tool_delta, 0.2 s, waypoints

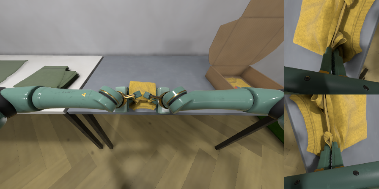R 68 387 339, -24 73 63, 0 -65 76, 4. L -64 386 344, 25 73 64, 1 66 -75, 4. Base. Head 0 45. Camera 423, 0 71 71, 100 0 0

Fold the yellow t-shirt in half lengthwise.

R500498500498500500496 L500501501501500500501 B500500500 E500500
